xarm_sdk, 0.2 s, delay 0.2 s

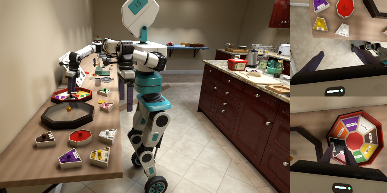R 581 -100 86, 18 -9 -98, -44 -90 0, 44. L 330 500 220, 0 0 -100, 0 -100 0, 128. Base. Camera 545 1302 587, -34 -86 -37, -94 35 4
right.set_servo_cartesian([581.4, -99.8, 86.4, -179.9, -11.7, -26.1])
right.set_gripper_position(296)
left.set_servo_cartesian([329.8, 500.1, 220.4, -180.0, 0.0, 0.0])
left.set_gripper_position(850)
base.move(0.0, 0.0, 0.0)

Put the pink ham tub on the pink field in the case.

right.set_servo_cartesian([523.1, -47.4, 104.7, -180.1, -8.6, -50.0])
left.set_servo_cartesian([329.9, 500.1, 220.6, -180.0, 0.0, 0.0])
